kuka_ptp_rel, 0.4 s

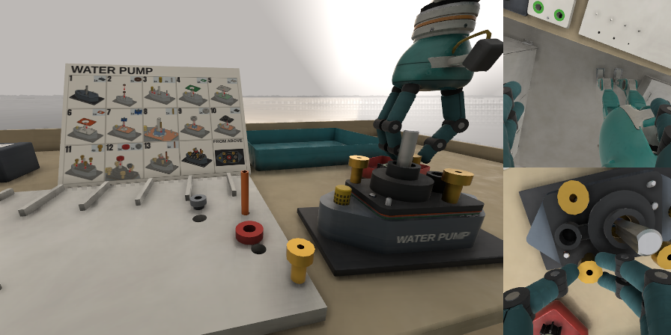R joints 44 103 -31 121 103 -85 -22, 344 -399 112, -1 0 -100, 52 85 -1, 16, tips 0 -16 145, 12 16 146, -12 17 146. L joints 138 85 -83 101 -51 114 -37, 344 275 398, 0 0 -100, 0 -100 0, 126, tips 0 75 145, 12 -74 147, -12 -74 147. Torso joints 474. Base. Head -29 18. Camera 190 -45 189, 83 -45 -31, -48 -88 0

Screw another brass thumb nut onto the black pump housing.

R: PTP_REL {A1 0.51, A2 -0.06, A3 -0.45, A4 0.37, A5 -0.20, A6 -0.06, A7 40.89}
R: GRIP(0.5)
R: SET_thumb({thumb_x 0.0, thumb_y 3.9, thumb_z -2.2})
R: SET_index({index_x 0.0, index_y -3.1, index_z -0.7})
R: SET_middle({middle_x 0.0, middle_y -4.2, middle_z -2.0})
